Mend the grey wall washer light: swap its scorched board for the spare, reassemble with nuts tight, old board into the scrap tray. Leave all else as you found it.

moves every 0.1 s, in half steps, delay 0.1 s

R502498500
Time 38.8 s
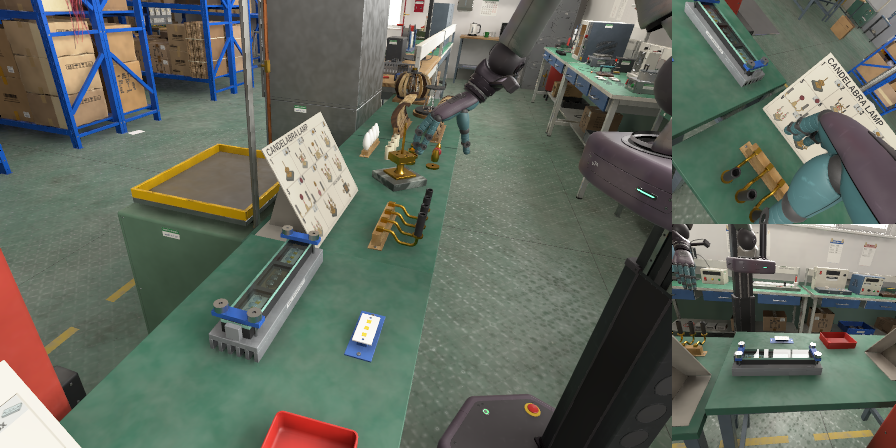C529 R568575483500600500400500493096t515488623i521606624m504606625r487607622l472604602e604448445

hold
Ri501500500r500489501l500498501
Ri502500500m501500500r500458494l502476507
R502500498m502500500r502436467l506446496
Rm502500500r503448447l507438468
Ri501500500r502477454l504461454
Rr501497475l502488462
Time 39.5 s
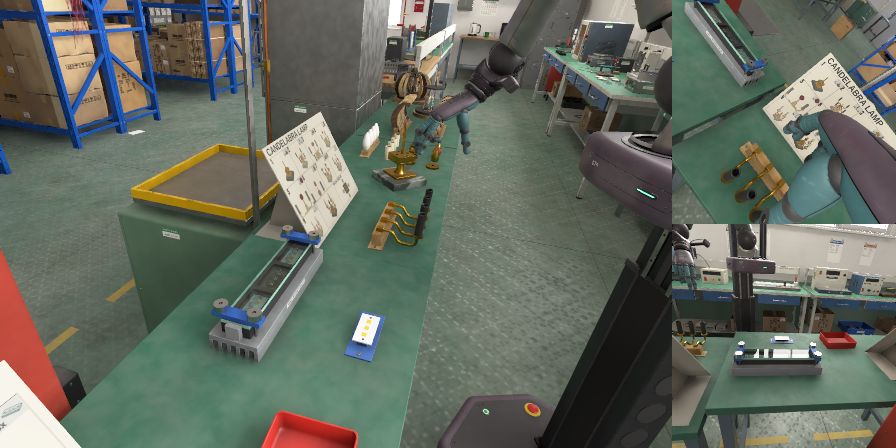C529 R568575483500600500400500493096t515488623i523606624m506606625r489543592l477551599e604448445

Rr500500493
Rr500500498
Rr500500498l500500498 B503503497
B510509488
B519518476
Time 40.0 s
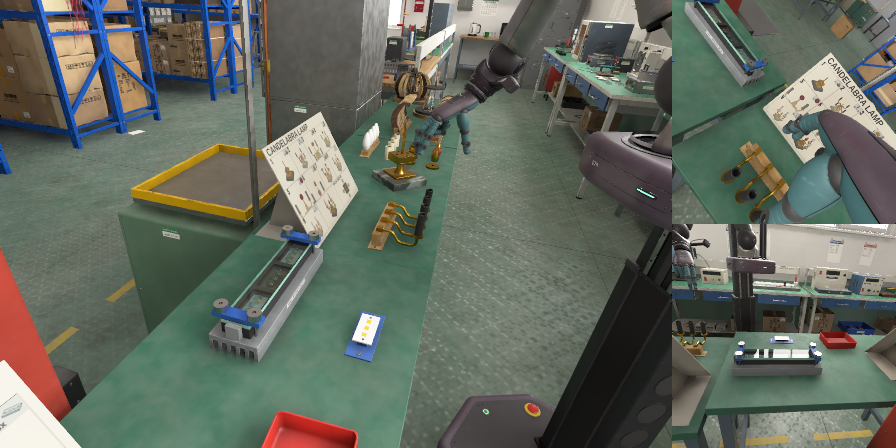C529 R568575483500600500400500493096t515488623i524605624m506606625r490541567l479539561e604448444

B529527465
B537533456
B542538449
B545540445
B547541444
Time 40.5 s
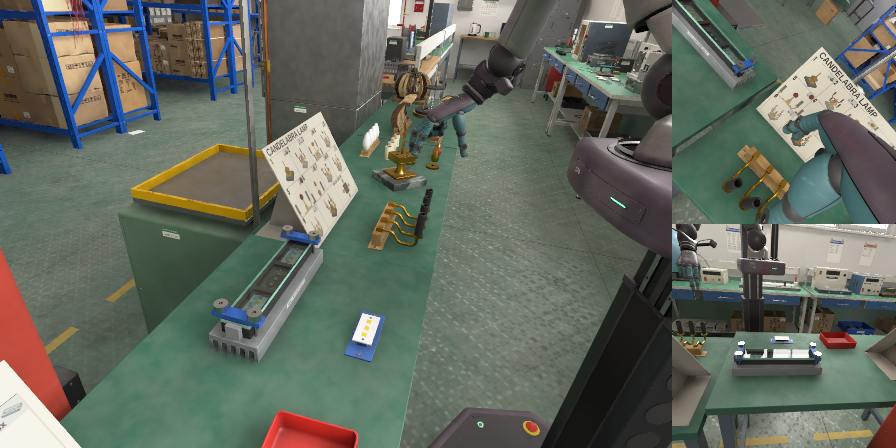C529 R564574478500600500400500507096t515488623i524605624m506606625r490540566l478539560e594447435

B546540446
B542537450
B535531456
B527524466
B518517477
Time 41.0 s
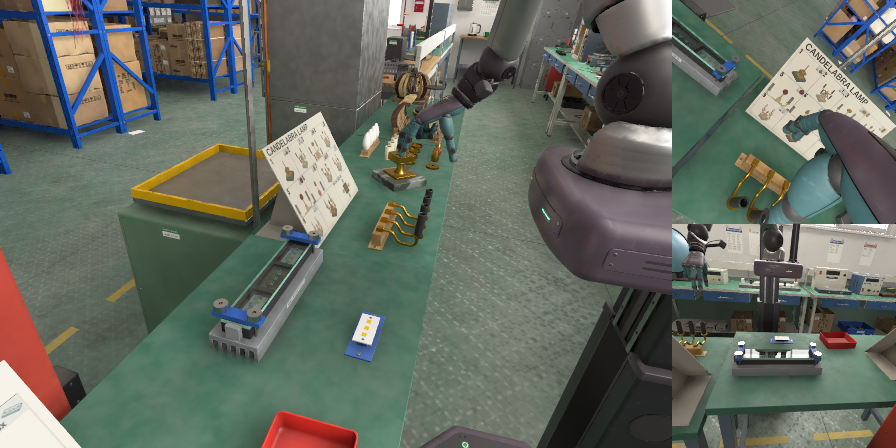C529 R555575473500600500403500526096t515488623i524605624m506606625r490540566l478539560e577448425

B509509489
hold
hold
hold
hold
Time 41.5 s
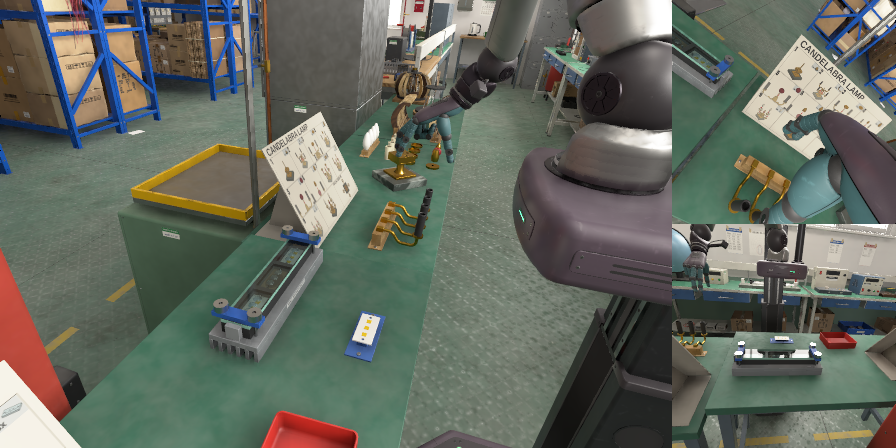C529 R555574472500600500405500530096t515488623i524605624m506606625r490540566l478539560e574448423

hold
hold
hold
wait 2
Re501502493
Re502506487
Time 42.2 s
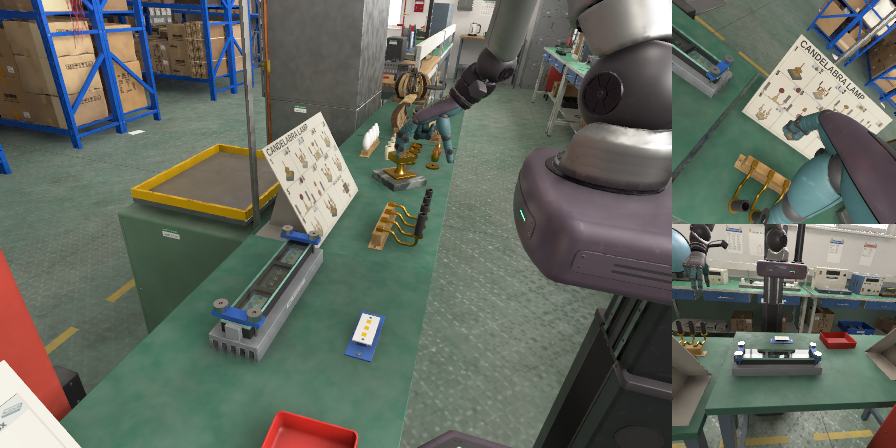C529 R554575472500600500405500530096t515488623i524605624m506606625r490540566l478539560e573448423

R501496497e503510480
Re503512476
Re504516470
R502498499e505520468
Re506524465
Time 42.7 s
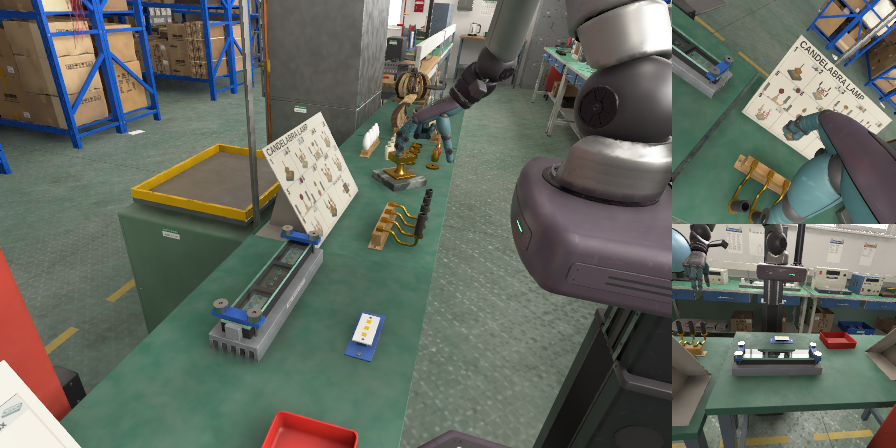C529 R554574472500600500405500530096t515488623i524605624m506606625r490540566l478539560e574450420

Re506526462
Re508528461
Re508530461
Re508532461
Re508534461
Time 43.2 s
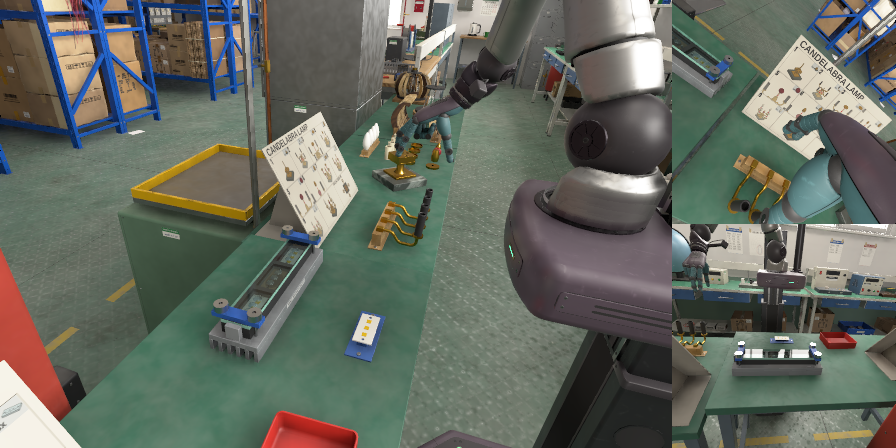C529 R554574472500600500405500530096t515488623i524605624m506606625r490540566l478539560e575455412

Re509536463
Re511536462
Re511534466
R502500499e510532472
Re506526478
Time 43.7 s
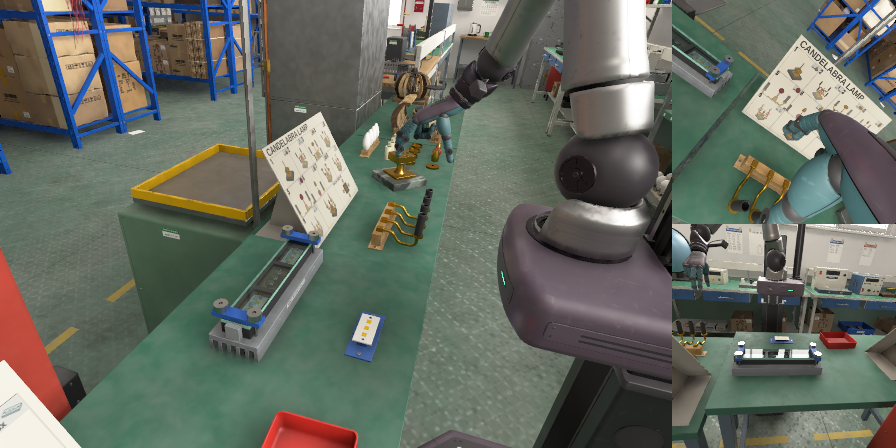C529 R554574472500600500405500530096t515488623i524605624m506606625r490540566l478539560e578463404

hold
Re503514489
hold
hold
hold
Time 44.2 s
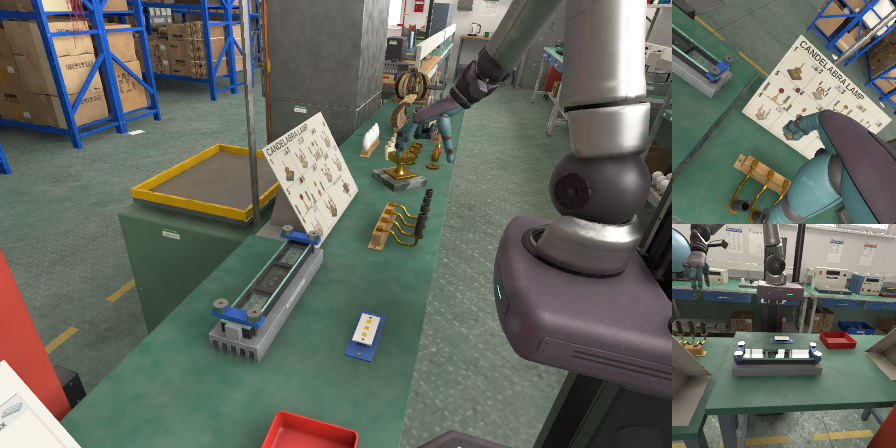C529 R554574472500600500405500530096t515488623i524605624m506606625r490540566l478539560e579467400

hold
R481512490500504500500t500509501i500488501m500491500
R460522481500508500500t500512501i500485501m500488500
R432536469500514500500t500513501i500487500m500488500
R417544461500518500500t500512500i500489500m500488500
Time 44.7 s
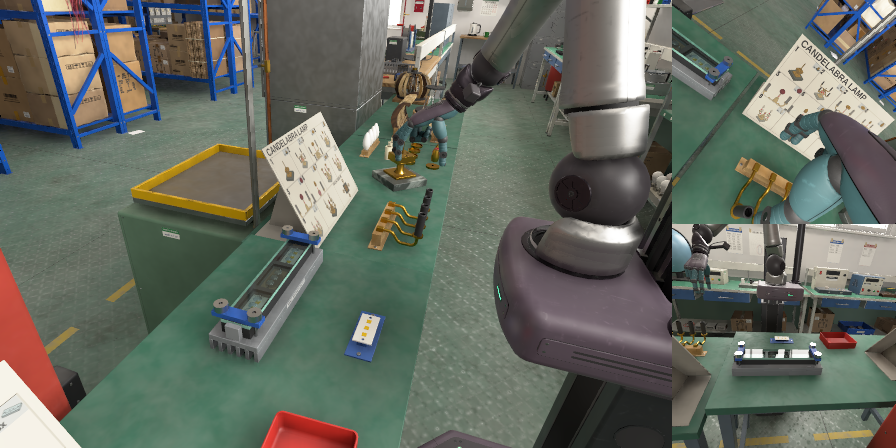C529 R550577471500600499406500533082t515497624i524592626m506597625r490540566l478539560e578467400

R404552455500520500500t500513500i500488500m500488500
R399554453500522500500t500513500i500488500m500488500
R396556452503522501500t500512500i500488500m500488500
R396556452503522501500t500510500i500495500m500489500
R396556452503522501500t500502500i500496500m500495500
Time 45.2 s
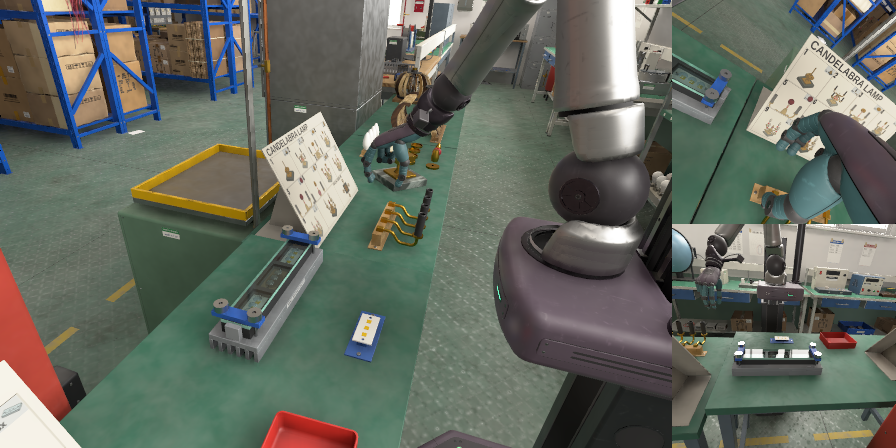C529 R529588462500600500412500547047t515515624i524575625m506579625r490540566l478539560e573468399

R396556452500522500500t500502500m500496500
R397556450500522500500t500503499i500497499m500498499
R397556450500522500500t501520496i499490498m500490497r500500498l501500498
R399554451500522500500t500506499i500497499m500497499r500499500l501500499
R404550455500522500500t501518496i499491499m500491498r500500498l501500498
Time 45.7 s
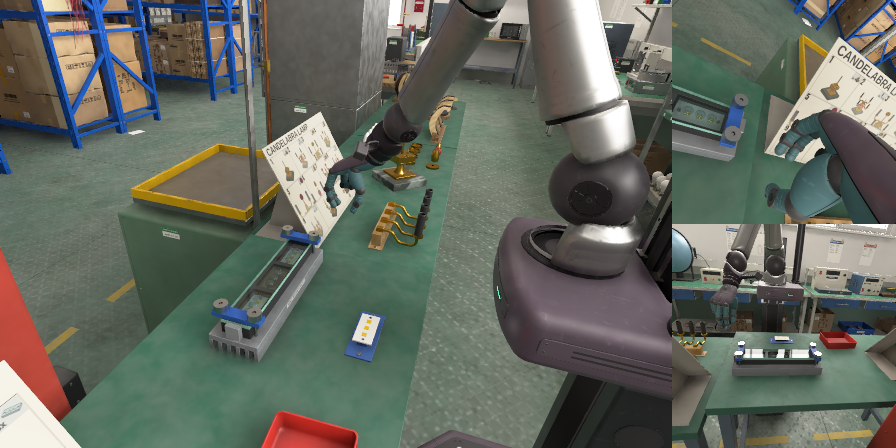C529 R507600451500600500420500560026t515528623i523568624m506569624r490540565l479539559e559473400

R418542463501518502500t499491502i501506501m500505502r500500501l500500501
R436532471501514502500
R462518485501510502500
hold
hold
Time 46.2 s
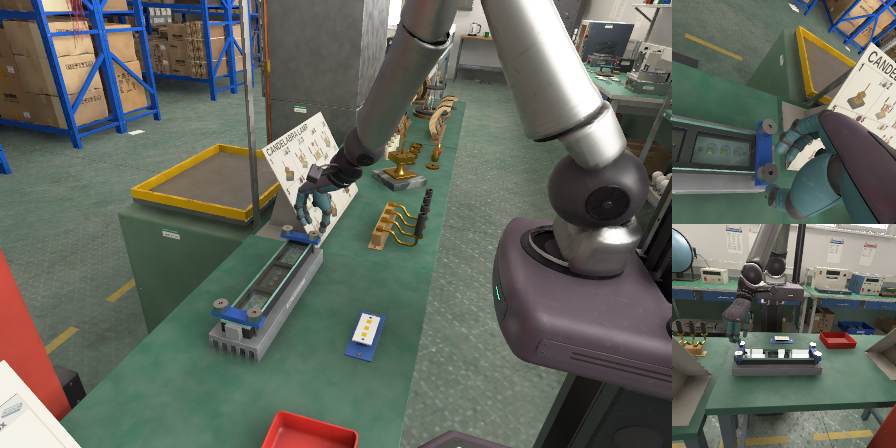C529 R492608445500600500428500569036t515522624i524573625m506573625r490540566l479539560e539481390

R502500499
R502500499
hold
R503504501
R503514501
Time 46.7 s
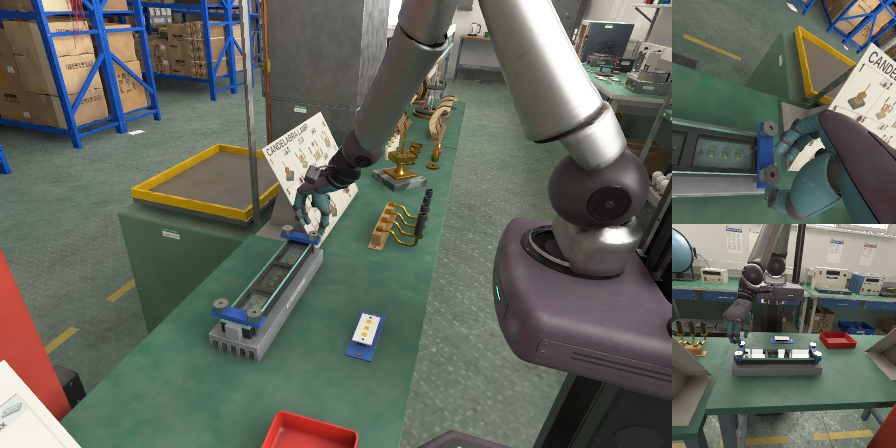C529 R492608445500600500428500569037t514521624i524573625m506573625r490540566l479539560e538482389

R504522500
R504528500
R504522500
R505514502
hold
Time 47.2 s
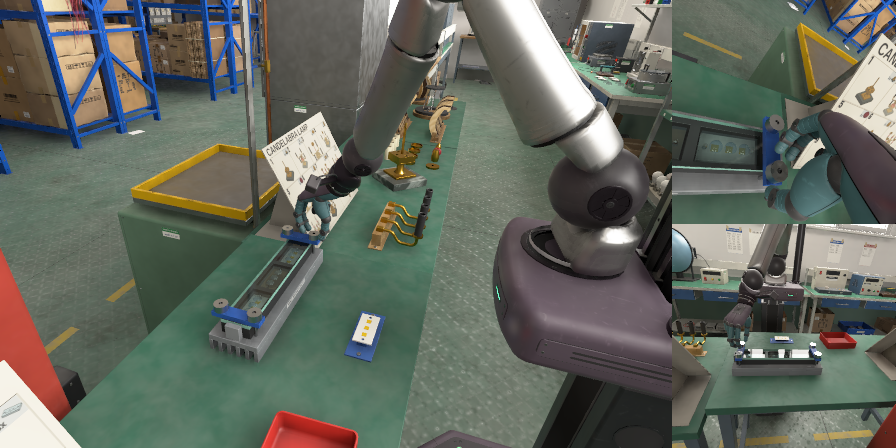C529 R492613445500600500428500569037t514521624i524573625m506573625r490540566l479539560e534485389

hold
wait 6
R503498498500498500500t501506500i500496500m500495500
hold
Rm500495500
Rt500504500i500496500m500495500
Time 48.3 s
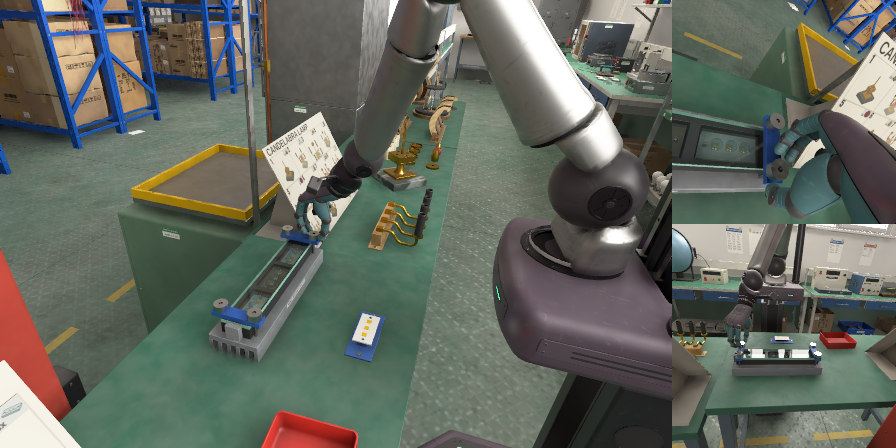C529 R493613445500600500428500569030t515525624i524570625m506570625r490540566l479539560e534485389

R503498501500498500500t500504500i500496500m500495500
Rm500495500
Rt500504500i500496500m500499500
R503500501500494500500t500499500i500496500
R503500501500472500500i500496500e515496535
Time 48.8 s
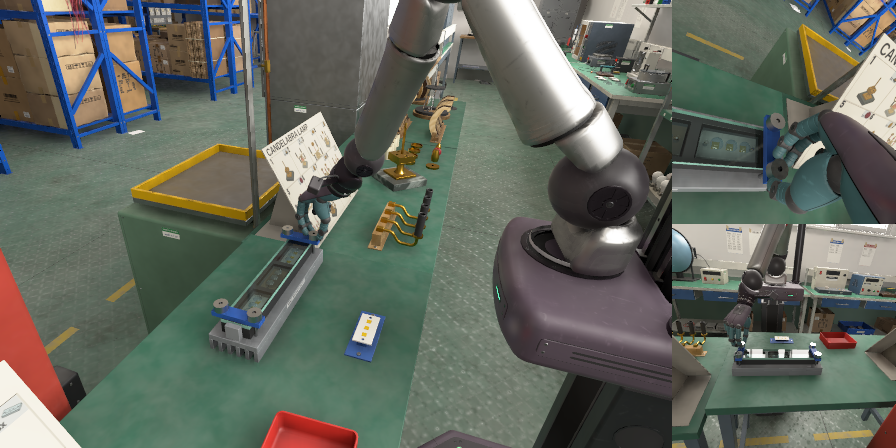C529 R493613445500600500427500568021t515529624i524565625m506565626r490540566l479539560e534485389

R503500501500446500500t500504499i499500500m500496499
R503500501500432500500t501511497i499497499m500493498r500500498l500500498
R503498501499428503500t501517495i499494498m500491497r500500497l501500497
R502496499499430503500t500517495i499492498e533504571
R500496500498432501500m500492497r500500497l501501497
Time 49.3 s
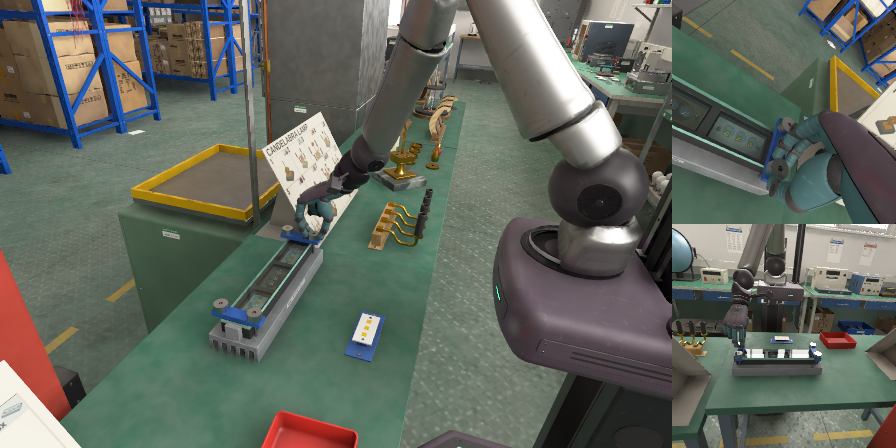C529 R493613445501600500408500539017t517531624i524564625m506563625r490540564l479539558e540484402

R502498499500432500500i499493498r500500497
R502498499500430500500l500500498
R502498499500428500500r500500497l500500498
R502498499498428501500
R503498498498426501500r500501497l500501498
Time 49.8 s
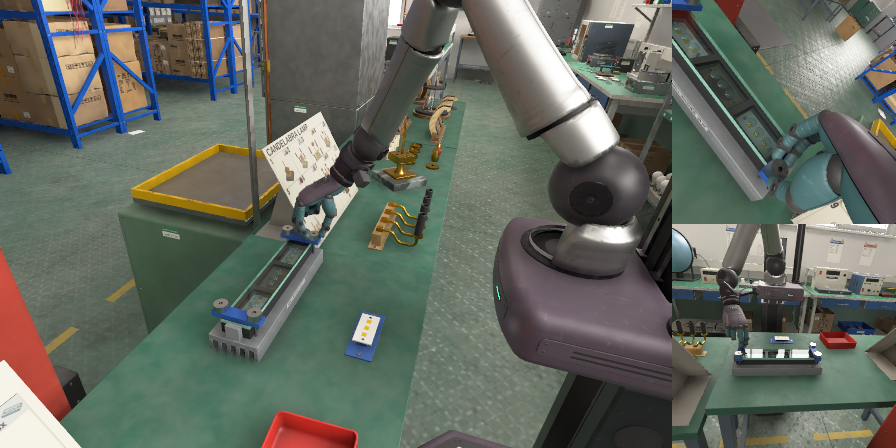C529 R492613445500600501401500489017t516531624i524563625m506562625r490540560l479540555e542487411

R503498498500424500500
R503498498499422498500
R503498498499420498500r500501499l500501498
R503498498499418498500
R503498498500418500500
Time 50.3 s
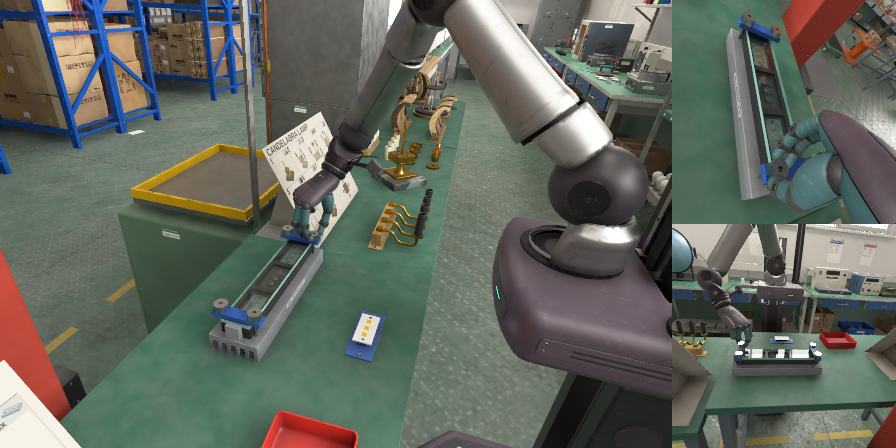C529 R492613445500600500422500437017t515531624i524563625m506563625r490541557l478541552e538493416

R503498498500414500500r499501499
R503498498500410500500e472544515
R503498498499402498500
R503498498499394498500
R503500498499384498500e445556475
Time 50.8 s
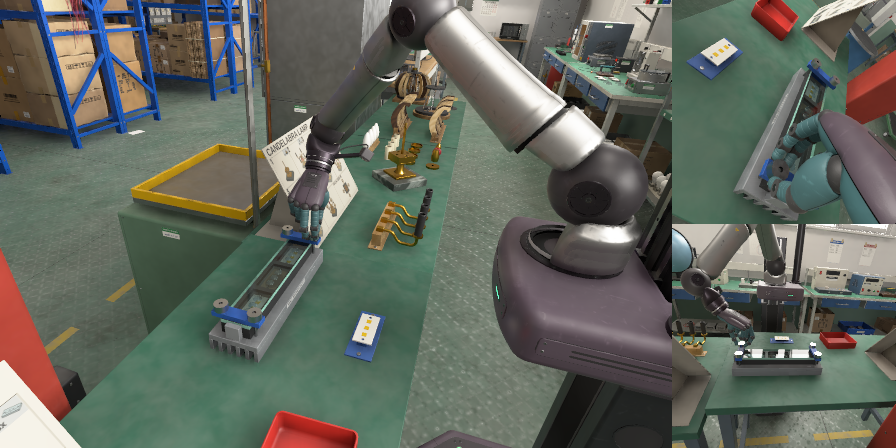C529 R492613445499600500477500403017t515531624i524563625m506563626r490542556l478542551e532502419

R504500498500380500500e426560440
R504498498500382500500e416562414
R503498496501386497500e420558396
R503498496501388497500e429554384
R504498498502390499500e437552375
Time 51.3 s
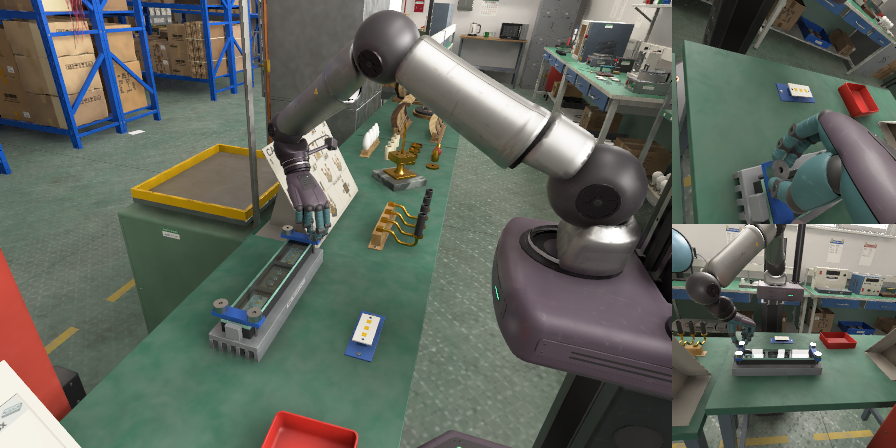C529 R492613445499600500558500419017t514530624i524562625m506562625r490542556l478542551e518514407

R503498498500392500500e449550366
R503498498500392500500e459550360
R503500498502392499500e471550353
R503500498502390499500e482556348
R503498498502388499500e494558345
